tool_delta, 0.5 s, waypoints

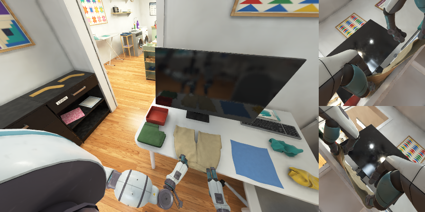R 321 774 195, 26 59 77, -15 -76 63, 33, tips 21 31 153, 30 85 155, 6 85 155. L 157 779 285, 26 59 77, -50 76 -41, 0, tips 20 -52 151, 25 -71 155, 6 -67 153. Base. Head 25 43. Camera 1080, 0 68 73, 100 0 0

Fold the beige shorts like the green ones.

R483513465514506491506t500497500i500503500m500503500 L500500498500500500500t506474487i504525489m501507496 B500500500
